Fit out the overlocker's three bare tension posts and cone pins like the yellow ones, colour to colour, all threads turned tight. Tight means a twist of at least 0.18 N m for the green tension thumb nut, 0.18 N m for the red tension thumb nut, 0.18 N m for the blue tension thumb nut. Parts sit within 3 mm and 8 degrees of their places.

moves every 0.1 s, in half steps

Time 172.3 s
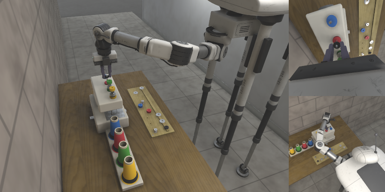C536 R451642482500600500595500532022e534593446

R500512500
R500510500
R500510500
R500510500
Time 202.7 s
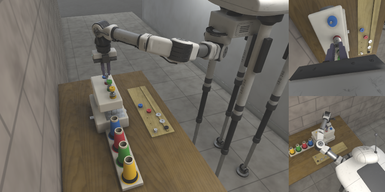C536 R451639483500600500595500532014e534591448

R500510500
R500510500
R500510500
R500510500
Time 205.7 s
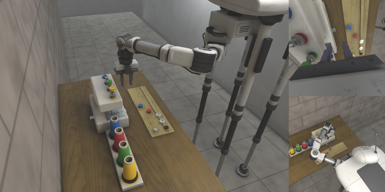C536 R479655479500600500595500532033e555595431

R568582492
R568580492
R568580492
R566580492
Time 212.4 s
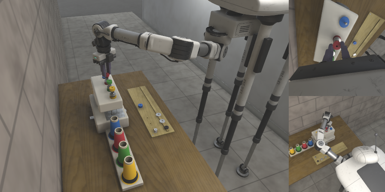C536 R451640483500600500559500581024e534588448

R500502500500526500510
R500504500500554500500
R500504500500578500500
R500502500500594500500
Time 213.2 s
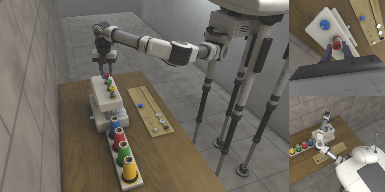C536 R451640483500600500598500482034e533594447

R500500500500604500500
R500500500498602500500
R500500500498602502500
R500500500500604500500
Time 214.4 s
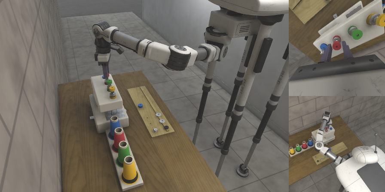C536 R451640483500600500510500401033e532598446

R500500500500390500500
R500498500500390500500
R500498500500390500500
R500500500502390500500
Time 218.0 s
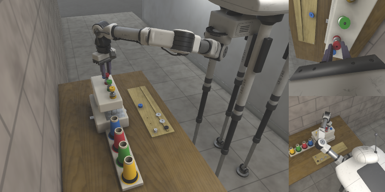C536 R451640483500600500435500424026e535582450

R500498500500528500500
R500498500500558500500
R500498500500582500500
R500498500500600500500
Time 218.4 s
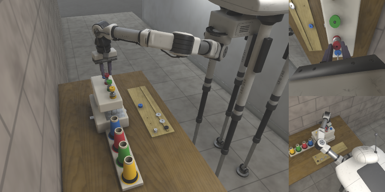C536 R451640483500600500408500462026e535584449

R500498500498608500500
R500498500498610500500
R500498500500610500500
R500498500500610500500
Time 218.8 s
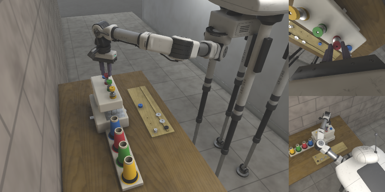C536 R451640483500600500409500541026e534588448

R500498500500610500500
R500498500500610500500e495524495
R500498500500610500500
R500498500500610500500
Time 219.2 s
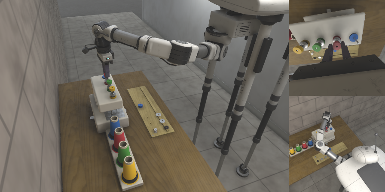C536 R451640483500600500468500595026e533593447

R500498500498610502500
R500498500498610502500
R500498500500610500500
R500498500500610500500
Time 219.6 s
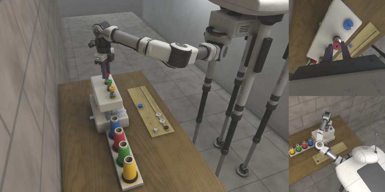C536 R451640483500600500547500588026e533595446

R500498500498610500500
R500498500498610500500
R500498500498610500500
R500498500500610500500
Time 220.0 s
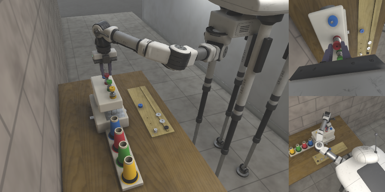C536 R451640483500600500597500526026e532598446

R500498500500610500500
R500498500500610500500
R500498500498610500500
R500498500498610502500e502492500
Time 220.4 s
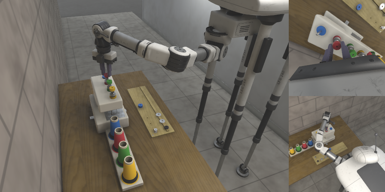C536 R451640483500600500585500447026e532600446

R500498500500610500500
R500498500500610500500
R500498500500610500500
R500498500498608500500
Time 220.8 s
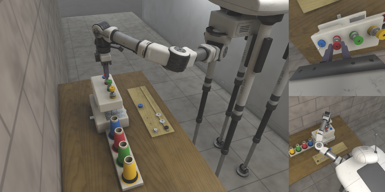C536 R451640483501600500520500402026e532600446

R500498500500592500500
R500498500500568500507
R500498500500514502500
R500498500500458502500
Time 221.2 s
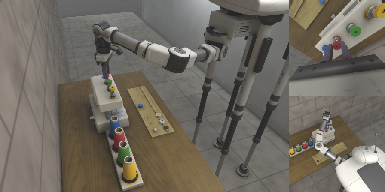C536 R451640483500600501490501401026e531601446

R500498500500418500500
R500498500500400500500
R500500500500392500500
R500500500502390500500
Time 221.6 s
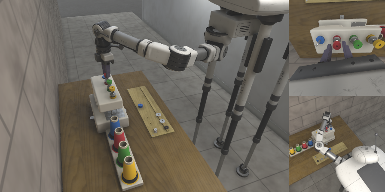C536 R451640483500600500560500420033e532599446

R500500500502388500500
R500500500500388500500
R500500500500390500500
R500500500502390500500
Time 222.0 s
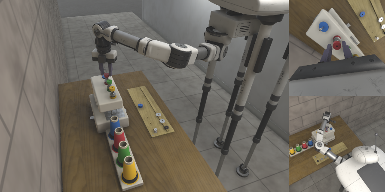C536 R451640483500600500599500489033e533596446

R500500500502390500500
R500500500500390500500
R500500500500390500500
R500500500502388500500
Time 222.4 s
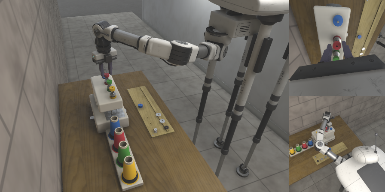C536 R451640483500600500576500566033e533593447

R500500500502388500500
R500498498500390500500
R500500500500390500500
R500500500500390500500
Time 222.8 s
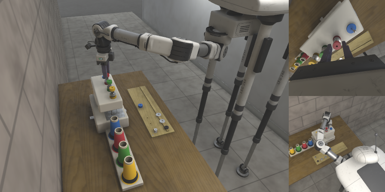C536 R451640483500600500503500600033e534590448

R500500500500390500500
R500500500500390500500
R500500500500388500500
R500498500502388500500e503490503
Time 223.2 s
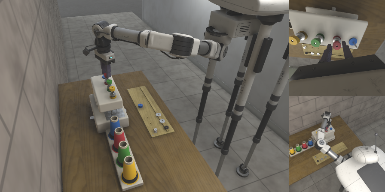C536 R451640483500600500428501570033e535585449

R500500500500390500500e502500500
R500500500500390500500
R500500502500390500500e500500500
R500500500500390500500e500508498
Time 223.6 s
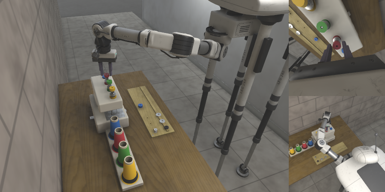C536 R451640483500600500400500495033e535585449

R500500500500390500500
R500500500500392500491
R500498502500408502500
R500500500502428500500
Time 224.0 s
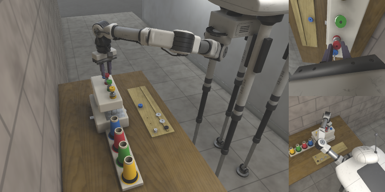C536 R451640483500600500429500430026e535583450

R500500500502460500500
R500500500500486500500
hold
hold
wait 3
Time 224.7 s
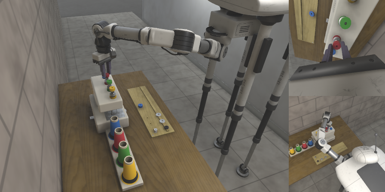C536 R451640483500600500437500422026e535582450

hold
R500502500
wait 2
R500502500500528500500
R500502500500558500500
R500502500500584500500
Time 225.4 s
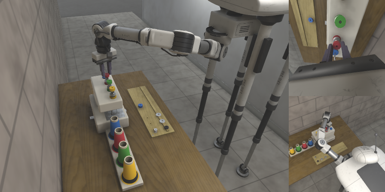C536 R451640483500600500418500443026e535583450

R500502500498602500500
R500502500498610500500
R500502500500610500500
R500502500500612500500
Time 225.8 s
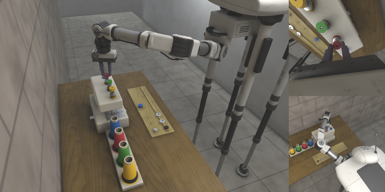C536 R451640483500600500402500519026e534587449

R500502498500612500500
R500502498500612500500
R500502498498612500500
R500502500498612500500
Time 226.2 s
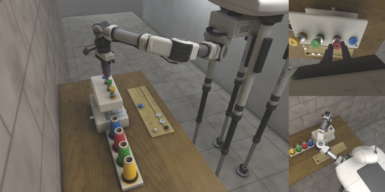C536 R451640483500600500448501585026e534590448

R500502500500610500500
R500502500500610500500
R500502500500610500500
R500502500500612500500
